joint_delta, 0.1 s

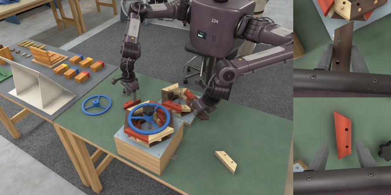R joints 101 20 -117 70 -71 17 -34, 588 -145 59, 1 0 -100, -10 -100 0, 52. L joints 115 56 -123 102 -62 31 -147, 469 216 108, -10 -39 -92, -97 26 -1, 32. Torso joints 709. Base. Camera 1102 593 822, -49 -58 -65, -73 68 -5

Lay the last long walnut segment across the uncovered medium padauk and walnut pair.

R491493496473498508501500 L506471504585507499482469 T502 B500500500
